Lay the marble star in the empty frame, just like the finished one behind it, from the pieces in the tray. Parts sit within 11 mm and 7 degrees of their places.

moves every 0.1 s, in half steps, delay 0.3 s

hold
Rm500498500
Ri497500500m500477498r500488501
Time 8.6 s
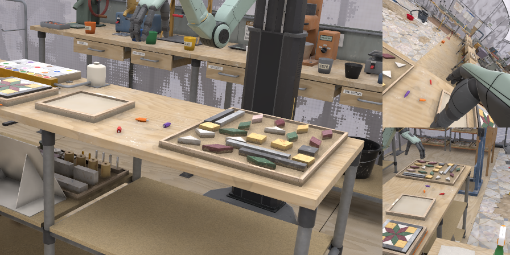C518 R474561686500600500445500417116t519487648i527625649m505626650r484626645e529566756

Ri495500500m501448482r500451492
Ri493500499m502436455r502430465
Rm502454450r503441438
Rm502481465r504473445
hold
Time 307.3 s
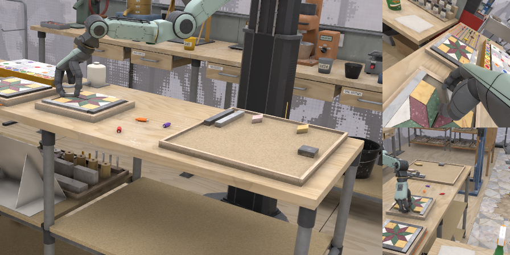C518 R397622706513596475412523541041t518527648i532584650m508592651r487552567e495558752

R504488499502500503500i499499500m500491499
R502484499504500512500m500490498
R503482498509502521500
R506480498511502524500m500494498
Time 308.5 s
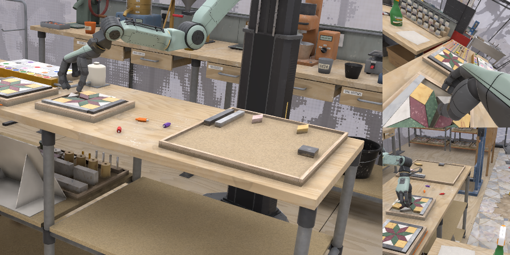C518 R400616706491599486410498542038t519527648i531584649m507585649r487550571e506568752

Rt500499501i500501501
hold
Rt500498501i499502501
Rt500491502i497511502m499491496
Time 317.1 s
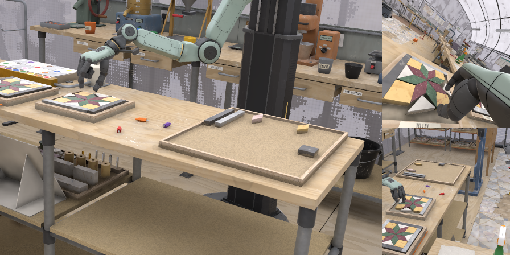C518 R413618719479596481429472435026t520525648i520588650m507552589r487549579e524586777

hold
hold
R512500496502494499500
R525500493503488498500
R537502492505486496500
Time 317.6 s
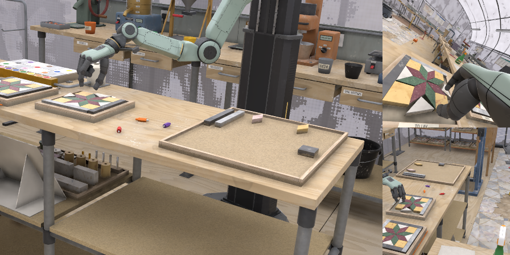C518 R413616719480596481429472435028t520524649i520588650m507552589r487549579e523586777

R541502491506482495500
R539502492505482494500
R535502493503486495500
R525502493503490498500
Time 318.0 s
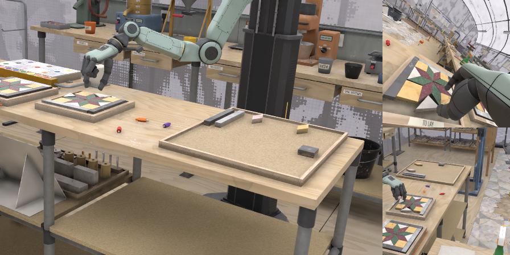C518 R419617717483597482435476428027t520524649i520588650m507552589r487549579e525586777

R516500495503492498500
R509500498
R504502499500498497500
R502518499
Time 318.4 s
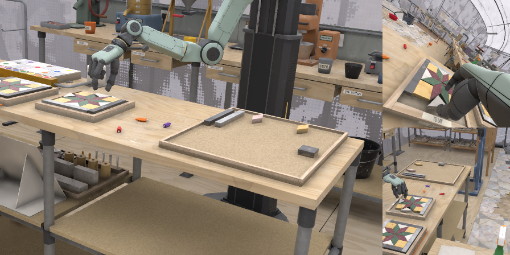C518 R426617716487598484442479421028t520524649i520588650m507552589r487549579e526587777

R497532500
R495528497495500504500
R489512493491500507500
R487504493491500507500
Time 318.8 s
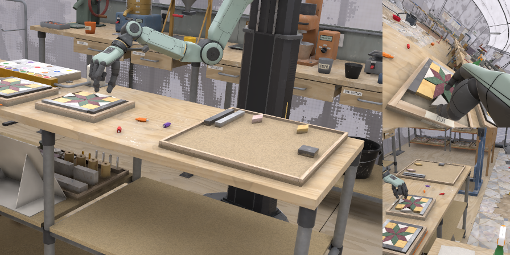C518 R427620715489598484443481420027t520524649i520588650m507552589r487549579e526587777

R488504494492500506500
R488502494
R491500495
R494500495
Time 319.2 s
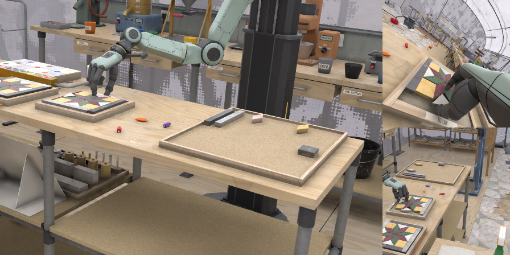C518 R424623714485597479444474422028t520524649i520588650m507552589r487549579e527587778

R498498497
R500486500t499501499
R501476502
R501474502
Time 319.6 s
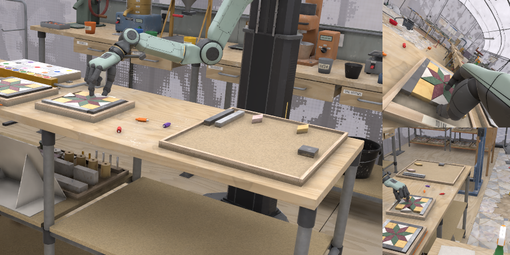C518 R422623713484596478444473422028t520523649i520588650m507552589r487549579e526587778

R503478500
R502484499
R500492500
hold
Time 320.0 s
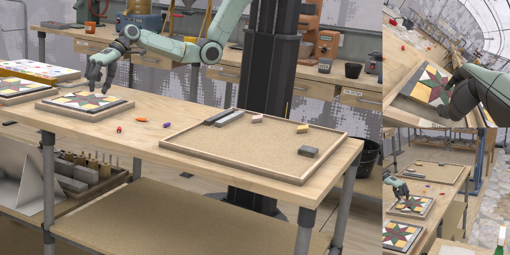C518 R422618713484596478444472422027t519524648i520588650m507552589r487549579e526587777

R500500500
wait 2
R494500499502508499500
R487500500505518496500
R482498499508526494500
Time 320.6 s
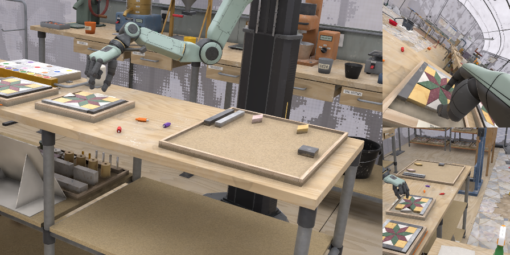C518 R423616713484596478444472422027t519524648i520588650m507552589r487549579e525587777

R479498499509534493500
R474498500510540490500
R472498499509544488500
R470498501510544487500
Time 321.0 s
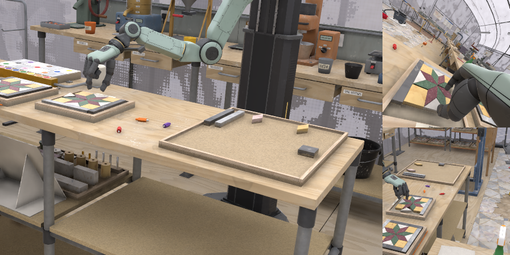C518 R420617713484597483434477429027t519524648i520588650m507552589r487549579e525586776

R470500501510544487500
R470500501507544487500
R470500501506544485500
R470498501505544486500
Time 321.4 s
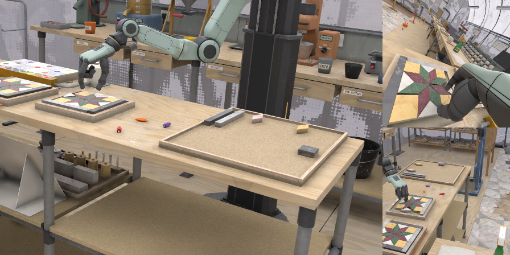C518 R414616714490599494413488452027t519524648i520588650m507552589r487549579e520583770

R468498502505544486500
R470500503502542486500
R470498503499542486500
R472498504500538487500
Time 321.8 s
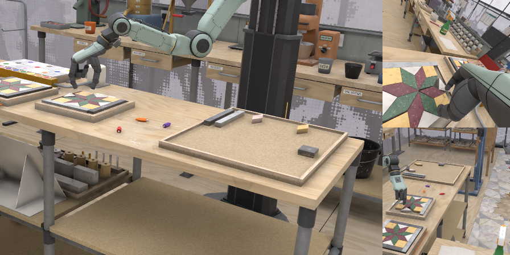C518 R408616714500600500401500484027t519524648i520588650m507552589r487549579e512576762

R477498503499534488500
R481500502498528491500
R484500502499522493500
R490500503499516493500
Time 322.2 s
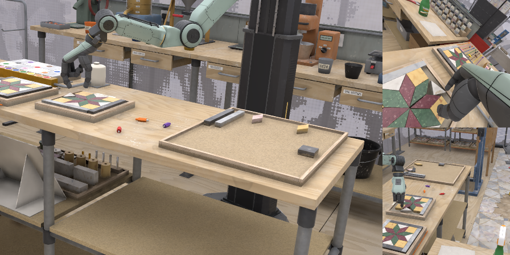C518 R402616715511599498402511516027t519524648i520588650m507552589r487549579e501566756

R492498503499512496500
R496498501499508498500
R497500500
hold
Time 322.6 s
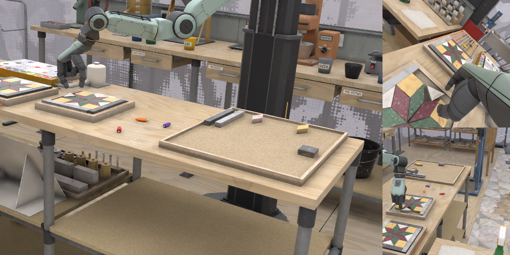C518 R398617715517598494407518533027t519524648i520588650m507552589r487549579e494558753

hold
hold
R500520497
R501538494
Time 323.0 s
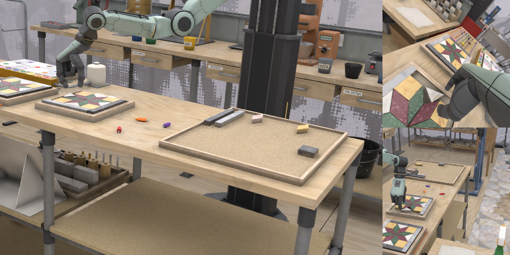C518 R398616715518598493409519536027t519524648i520588650m507552589r487549579e493556752

R506532485499500498500
R510514474498500497500
R510504474496500495500
R508502478498500494500
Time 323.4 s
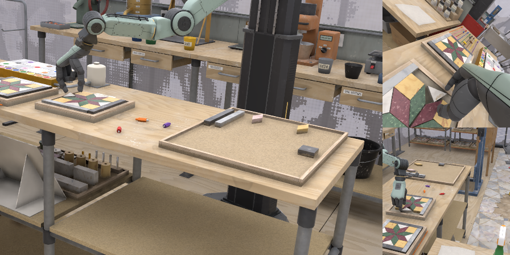C518 R398621715518598493409520536027t519524648i520588650m507552589r487549579e493556752

R508500484499500496500
R506500488499500498500
R504502492i500499500
R502498496
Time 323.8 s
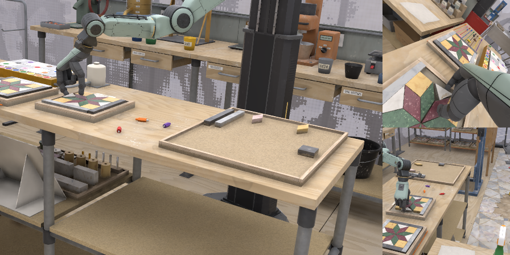C518 R400623709522597491410524536027t519524648i519589650m507552589r487549579e492553749

R502492499501500504500
R501486502503500508500
R502482503507500515500t501500501
R503480500509500521500
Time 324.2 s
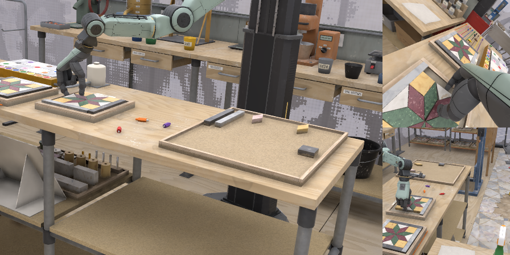C518 R401622708522597491410524536027t519524648i520588650m507552589r487549579e492552748

R506484498510500523500
R506484498509500521500
R504488499506500518500
R502492499505500513500
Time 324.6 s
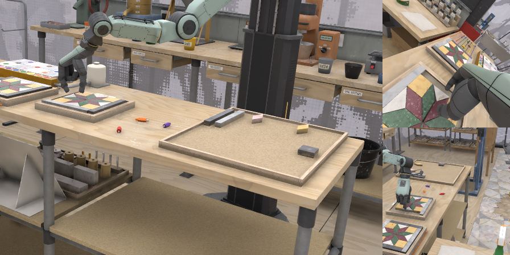C518 R401618708509599496407510537027t520524649i520588650m507552589r487549579e497559749

R500496500503500508500
hold
R502500499501500502500
hold
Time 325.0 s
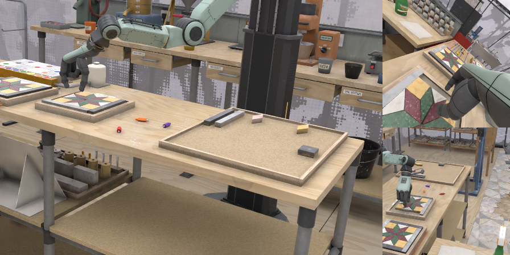C518 R401616708497600501407497537027t520524649i520588650m507552589r487549579e503564749

hold
hold
R516496498500490500500t500504500i500497500
R533492494500480500500t500506500i500495500
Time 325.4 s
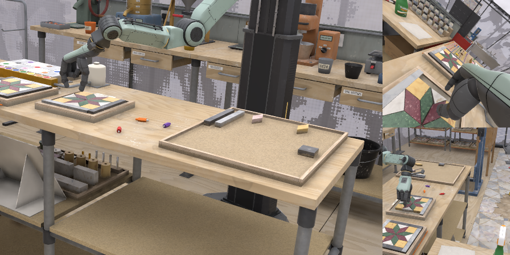C518 R401616708496600501407496537027t520524649i520588650m507552589r487549579e504565748

R554490491500470500500
R567486488500462500500t499504500i500495500
R575488489499456498500i500498500
R580490488499452498500t500509498i501492498m500500498r500500498
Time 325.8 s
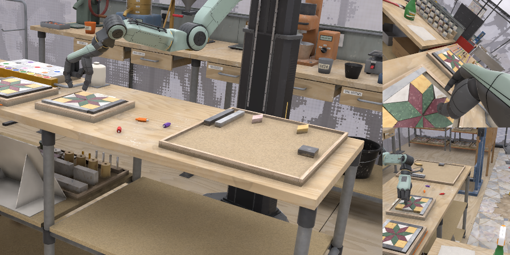C518 R404615707496600501405496530023t520528649i520586650m507552589r487549579e508569750

R583492486502450499500t500501500i500498500m500501500r500500501
R582494484502450499500t501505499i501495499m500501500r500500499
R582496484500452497500t500496501i499503501m500500502r500500501
R583496486499452498500i499501500m500500501
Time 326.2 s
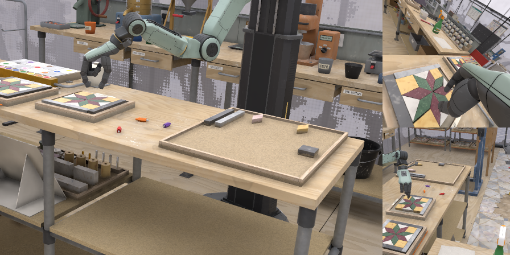C518 R420612705495600499400495498015t519533649i520581650m507552589r487549579e521580758

R583498486499450498500
R582500484500450497500
R580500486500450497500
R580500486500450497500
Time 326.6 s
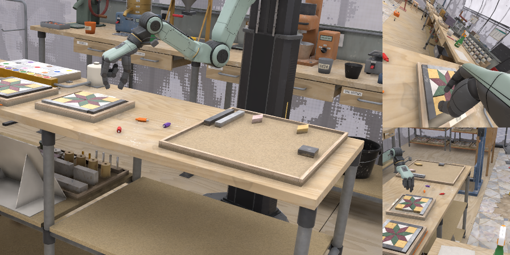C518 R441611701495600499410495457015t519533649i520581650m508552590r487549579e532587766

R582502484500452497500
R583502486500452497500
R583500486500450497500
R582500484499450496500
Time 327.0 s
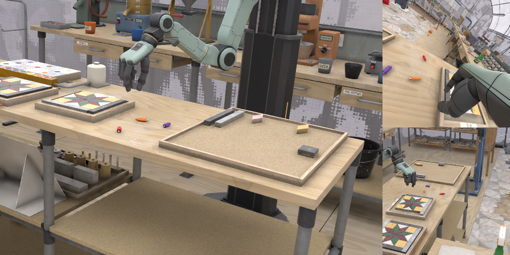C518 R459611698496600498432496426016t519532649i520581650m508552590r487549580e540590771

R582502484499450496500
R582502484499450498500
R582502484499450498500
R582500484500452497500
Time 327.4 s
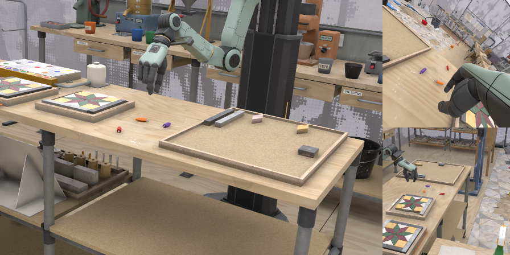C518 R478611694498600497464497407016t519532649i520581650m508552590r487549580e545592774

R580500486500452497500
R582502484500450497500
R582504484500450497500
R582504484500450497500
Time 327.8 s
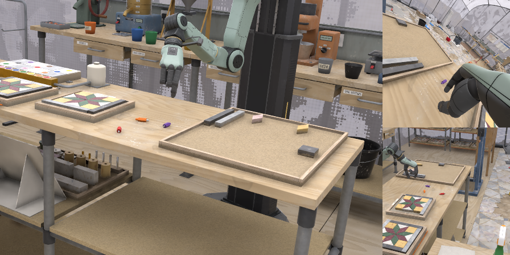C518 R496611691499600496500496400016t519532649i520581650m508552590r487549580e548593775

R582506484502450499500
R582508484502450499500
R582508484500452497500
R580510483500452497500
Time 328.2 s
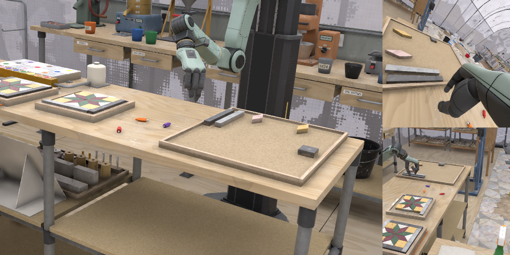C518 R512611688500600496533497406016t519532649i520581650m508552590r487549580e549593774

R575512485500456497500
R566512487500462497500
R555512490500466497500
R545510493502472499500
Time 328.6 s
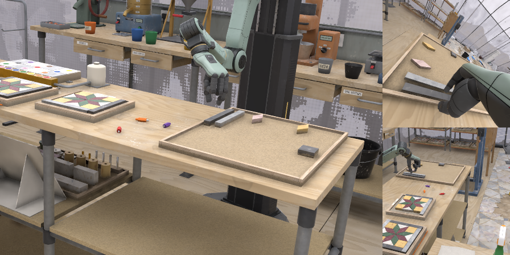C518 R532614685501600497568497427016t519532649i520581650m508552590r487549580e550592770

R533508494502480499500
R522506496499486498500
R512504496499492498500
R506502498
